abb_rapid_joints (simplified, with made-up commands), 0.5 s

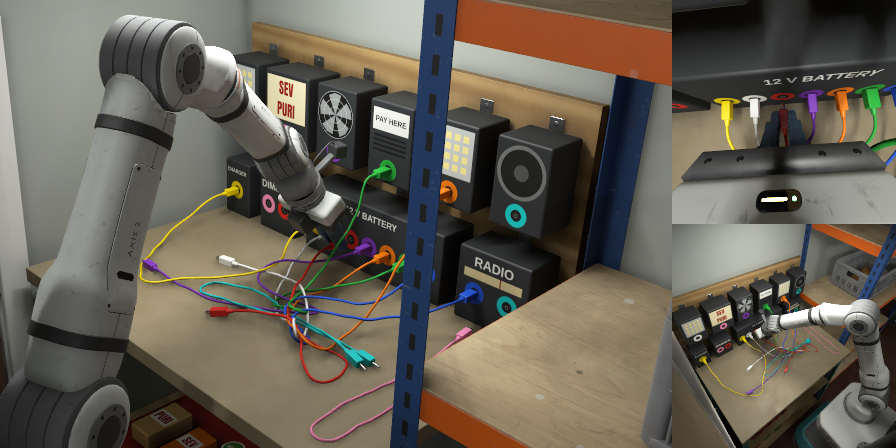R joints -22 24 105 -34 22 49, 662 189 60, 58 1 -82, 1 -100 0, 11. Torso joints 341. Camera -288 -744 667, 65 64 -40, 71 -70 4
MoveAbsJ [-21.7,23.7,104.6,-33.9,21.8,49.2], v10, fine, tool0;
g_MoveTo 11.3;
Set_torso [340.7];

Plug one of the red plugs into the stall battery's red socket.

MoveAbsJ [-21.0,25.6,101.4,-31.5,22.6,46.2], v30, fine, tool0;
g_MoveTo 0.4;
